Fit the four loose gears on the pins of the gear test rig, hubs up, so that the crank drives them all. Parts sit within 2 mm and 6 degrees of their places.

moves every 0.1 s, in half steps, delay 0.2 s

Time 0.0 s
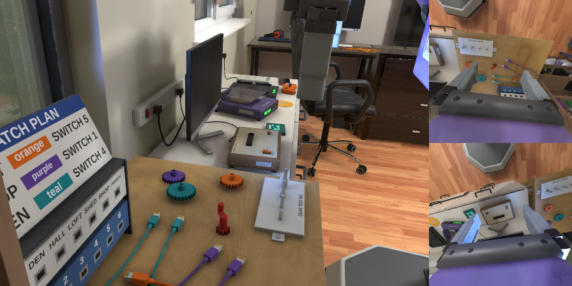C525 R570530455500600500468500405094e618456523 L533529356500600500468500405094e595447405

hold
L495502507
L484506517
L466516536
L446528559
L430540576
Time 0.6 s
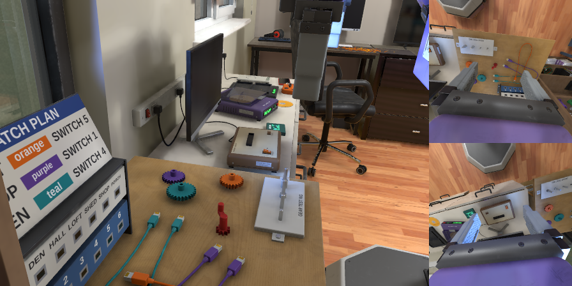C525 R570530455500600500468500405094e618456523 L531531358500600500468500405094e594447406

L422550585e454536526
L420556586e448542527
L420562588500500500460e449538512
L420564586502500500460e449536502
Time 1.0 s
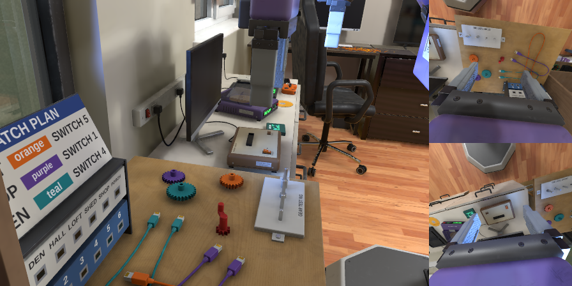C525 R570530455500600500468500405094e618456523 L518539372501600500468500405094e586453410

L420568584502500502460
L423570583502500502487
L423574583
L425578581
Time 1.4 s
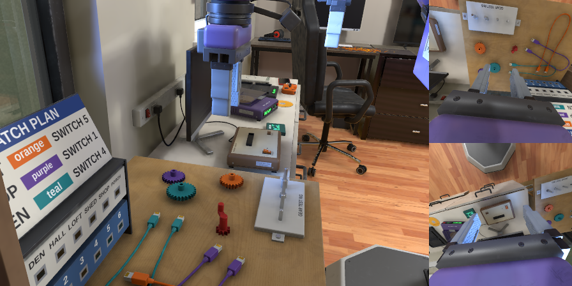C525 R570530455500600500468500405094e618456523 L504550387501600500468500405042e576461412

L428584578
L431590572
L436594569
L444596558e454596507
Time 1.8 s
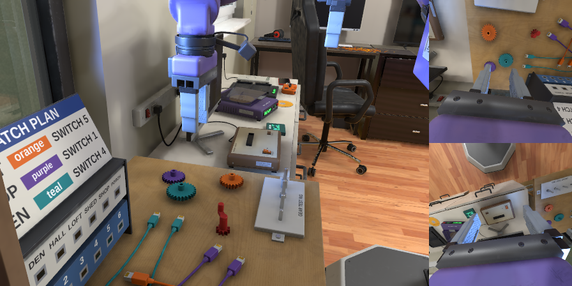C525 R570530455500600500468500405094e618456523 L491565401501600500468500405042e566474413

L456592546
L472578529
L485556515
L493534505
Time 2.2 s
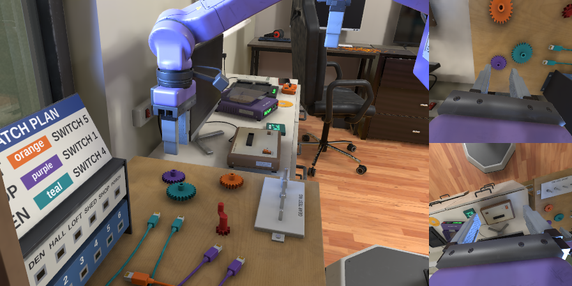C525 R570530456500600500468500405094e618456523 L483581410501600500468500405042e559490414

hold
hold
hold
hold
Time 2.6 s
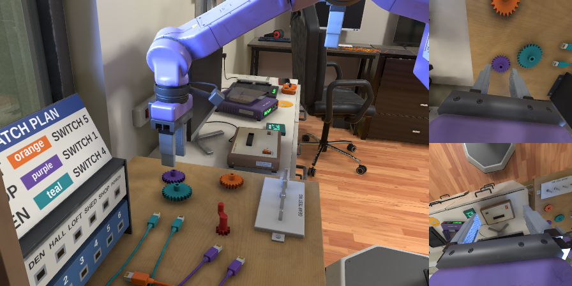C525 R570530455500600500468500405094e618456523 L482585411500600500468500405042e558493414

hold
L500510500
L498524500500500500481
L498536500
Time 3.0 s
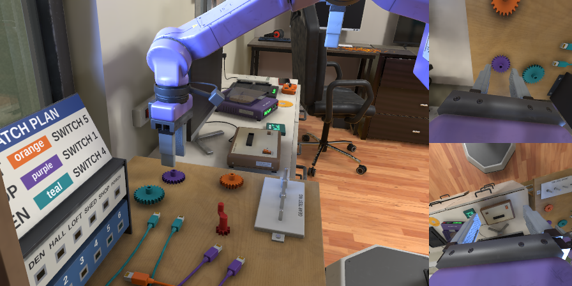C525 R570530455500600500468500405094e618456523 L482586411500600500468500405042e558493414

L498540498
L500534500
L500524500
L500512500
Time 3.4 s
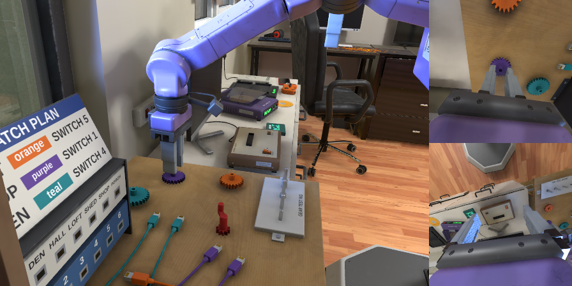C525 R570530455500600500468500405094e618456523 L482592411500600500468500405023e556498413

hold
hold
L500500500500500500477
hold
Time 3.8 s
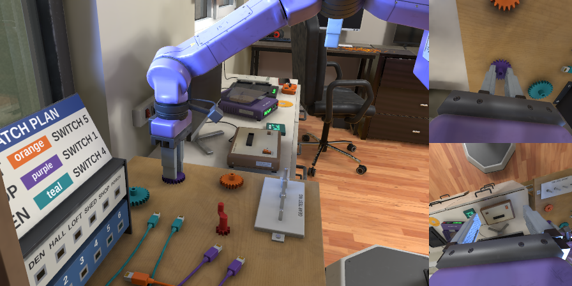C525 R570530455500600500468500405094e618456523 L482594411500600500468500405023e556499413

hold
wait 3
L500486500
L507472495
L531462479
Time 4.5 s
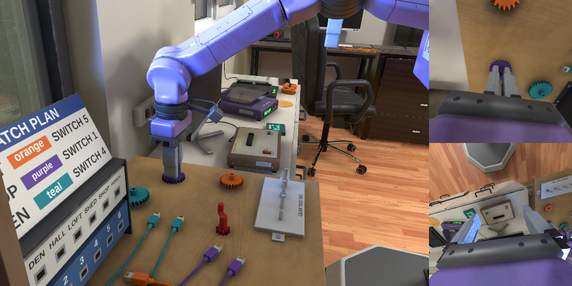C525 R570530455500600500468500405094e618456523 L482594411500600500468500405011e556499413

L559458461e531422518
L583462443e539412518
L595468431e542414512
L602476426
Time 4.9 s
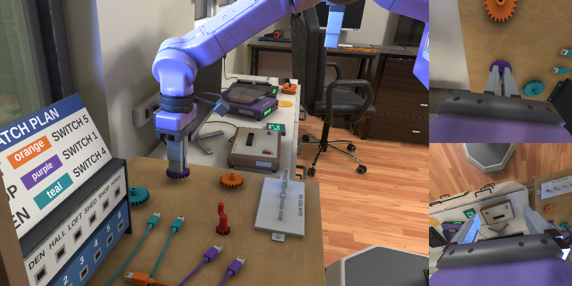C525 R570530455500600500468500405094e618456523 L488588407500600500468500405011e561487415

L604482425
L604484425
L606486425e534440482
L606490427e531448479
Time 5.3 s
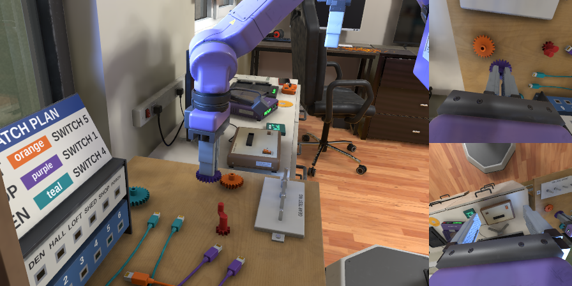C525 R570530455500600500468500405094e618456523 L505583394499600501468500405011e567473414

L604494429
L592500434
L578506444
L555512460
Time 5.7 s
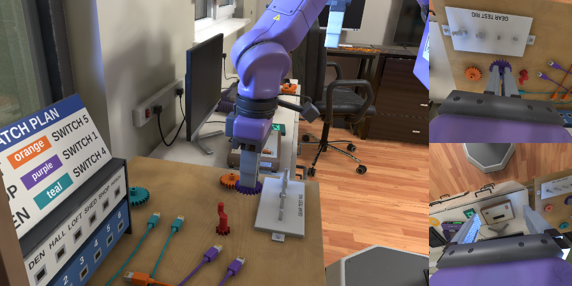C525 R570530455500600500468500405094e618456523 L523582381500600501468500405011e572464409

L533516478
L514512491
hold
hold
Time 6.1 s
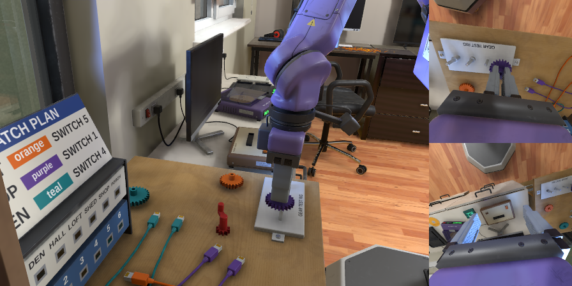C525 R570530455500600500468500405094e618456523 L533584374500600501468500405011e573462405

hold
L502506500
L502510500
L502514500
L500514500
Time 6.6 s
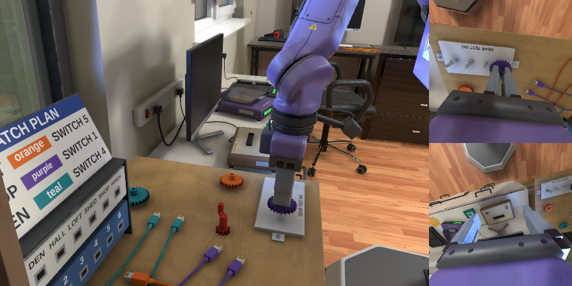C525 R570530455500600500468500405094e618456523 L533585374500600500468500405011e572462405

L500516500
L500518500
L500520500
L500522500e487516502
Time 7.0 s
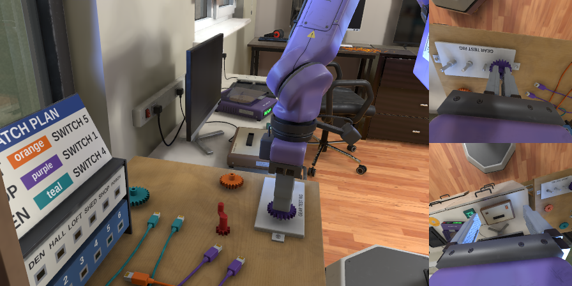C525 R570530455500600500468500405094e618456523 L533588374500600500468500405011e570464403

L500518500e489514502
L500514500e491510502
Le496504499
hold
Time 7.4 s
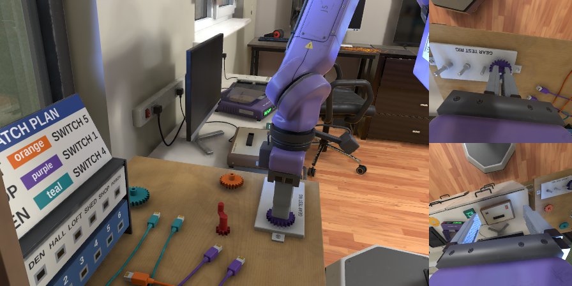C525 R570530455500600500468500405094e618456523 L533591374500600500468500405011e569466403

hold
L502502500500500500512
hold
hold
hold
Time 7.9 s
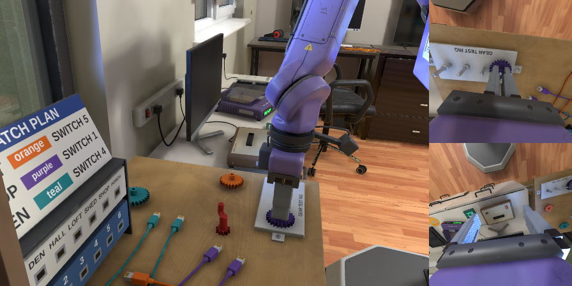C525 R570530455500600500468500405094e618456523 L533591374500600500468500405023e568466403

L500492500
L500480500
L492464511500500500519
L479450533
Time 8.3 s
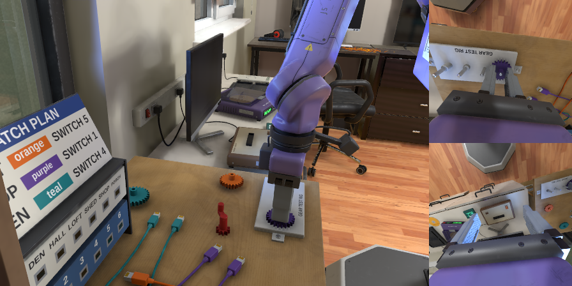C525 R570530455500600500468500405094e618456523 L533590374500600500468500405023e569465404

L462450558
L446456589
L437470604e514506543
L433486605e501512527
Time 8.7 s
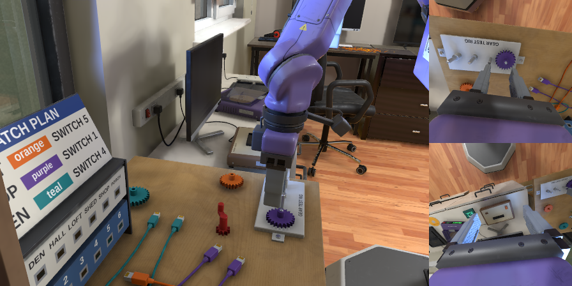C525 R570530455500600500468500405094e618456522 L528582382500600500468500405042e574463411

L436498596e493516515
L445506585e487518506
L458510567e485518501
L471514545e486516499
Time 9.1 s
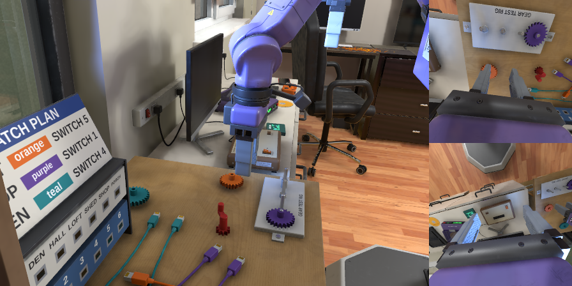C525 R570530455500600500468500405094e618456523 L518581397501600500468500405042e574465415

L485514524
hold
hold
hold
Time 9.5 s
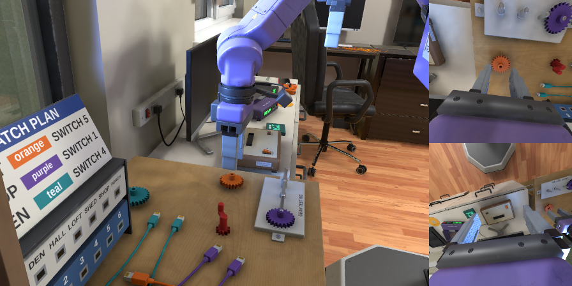C525 R570530455500600500468500405094e618456523 L513583405500600500468500405042e571469416

hold
L500512500
L498524498500500500481
L498538498
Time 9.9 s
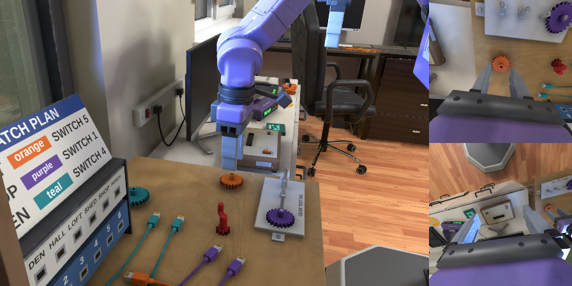C525 R570530456500600500468500405094e618456523 L513584405500600500468500405042e571469416

L498540498
L500534500
L500522500
L502512500
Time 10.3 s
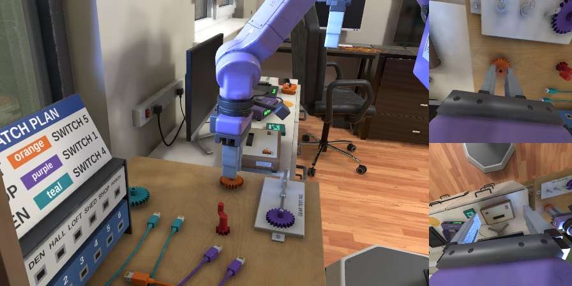C525 R570530455500600500468500405094e618456523 L513590405500600500468500405023e568473415

hold
hold
L500500500500500500477
hold
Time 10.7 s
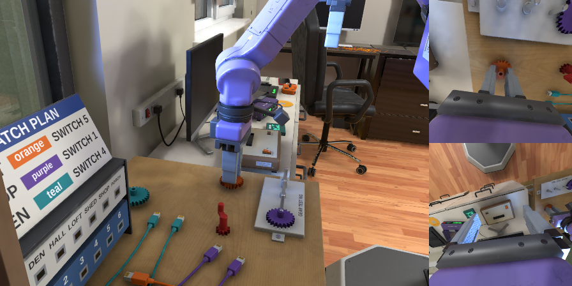C525 R570530455500600500468500405094e618456523 L513592405500600500468500405023e567474415

hold
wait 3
L500488500
L503474496
L513452486
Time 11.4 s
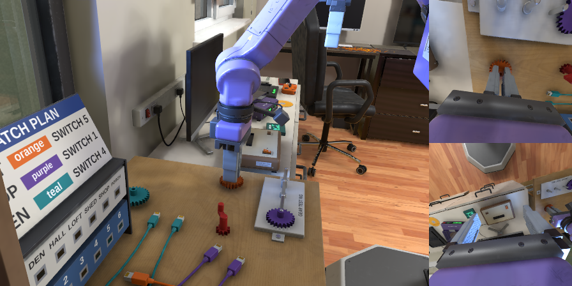C525 R570530455500600500468500405094e618456523 L513592405500600500468500405012e567473415

L528438473
L548438452
L566448435e543440476
L578464426
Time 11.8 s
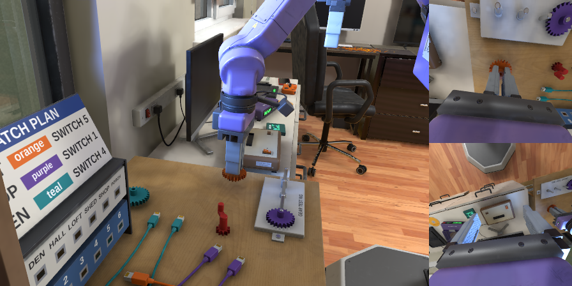C525 R570530456500600500468500405094e618456523 L516584402500600500468500405012e573465413

L578478424
L573494431
L560506442
L540514463
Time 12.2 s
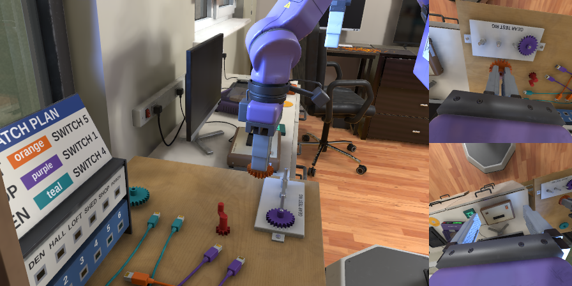C525 R570530455500600500468500405094e618456523 L528577389500600501468500405012e579457406

L520518480
hold
hold
L500502500
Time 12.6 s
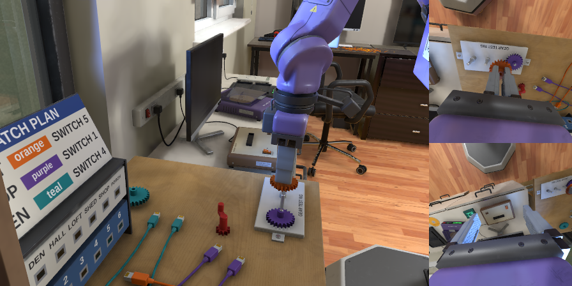C525 R570530455500600500468500405094e618456523 L535579383500600500468500405012e579455403

hold
hold
L500504500
L500508500
L502512500
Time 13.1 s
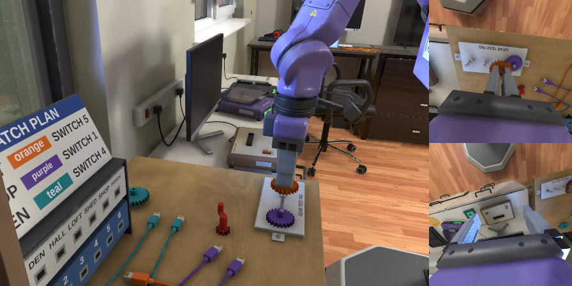C525 R570530455500600500468500405094e618456523 L535581383500600500468500405012e578456402

L500514500
L500518500
L500522500
L500524500
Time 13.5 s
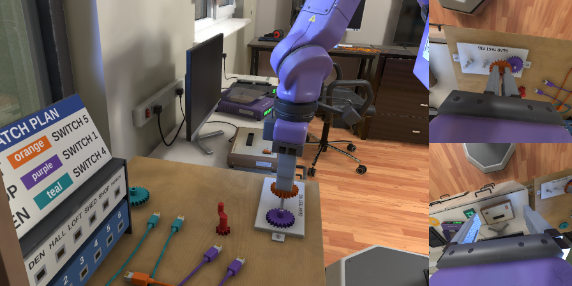C525 R570530455500600500468500405094e618456523 L535583383500600500468500405012e576457402

L500524500500502500500
L500518500500512500500
L502512500500524500500
L502508500500536500500e496502491
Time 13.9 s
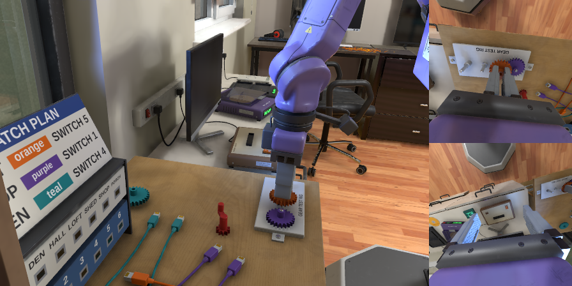C525 R570530455500600500468500405094e618456523 L535587382500600500466500406012e573459400

L500504500500544500500
L500502500500546500500
L500502500500546500500
L500502500500544500500
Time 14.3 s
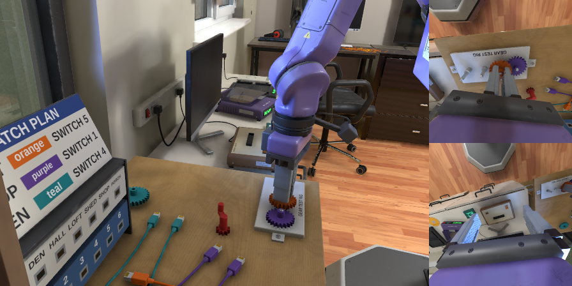C525 R570530455500600500468500405094e618456523 L535588382500600500445500417012e572460398

L500502500500540500500
L500504500500526500500
L500506500
L500506500
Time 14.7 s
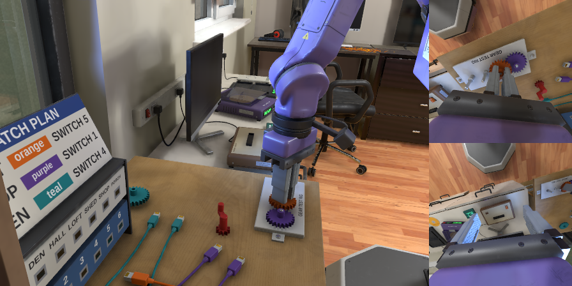C525 R570530455500600500468500405094e618456523 L535589383500600500426500432012e572459395

hold
hold
hold
hold
hold
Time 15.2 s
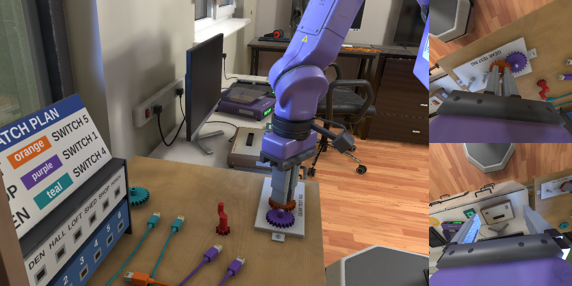C525 R570530455500600500468500405094e618456523 L535590383500600500425500433012e572460395

L500502500
L500502500500502500511
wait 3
L502498500
L502490500
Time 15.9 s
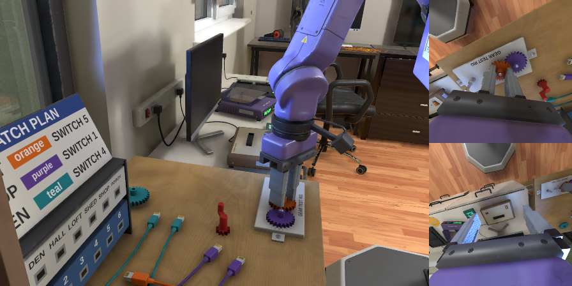C525 R570530455500600500468500405094e618456523 L535590382500600500425500434023e571460394

L500478500
L500462500
L500452500
L502456500
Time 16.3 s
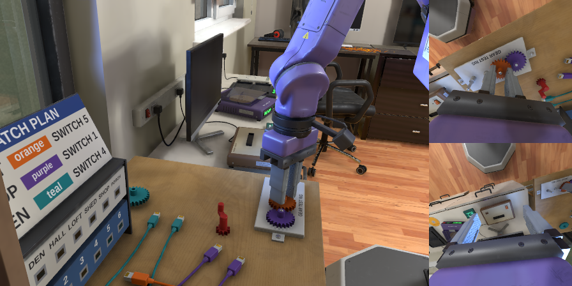C525 R570530455500600500468500405094e618456523 L535588383500600500425500434023e572459395

L500468500
L500482500
hold
hold
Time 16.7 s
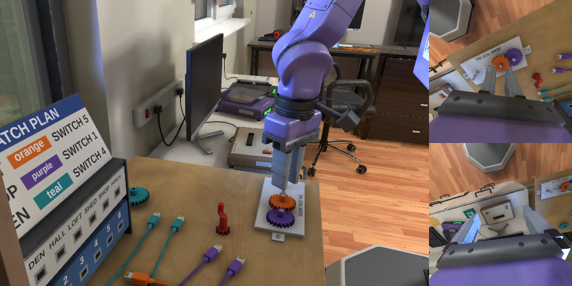C525 R570530455500600500468500405094e618456523 L535580383500600500425500434023e578454396

L500500500
hold
B501500499
B504500489
B511500472
R499500504 L497500504 B516499457
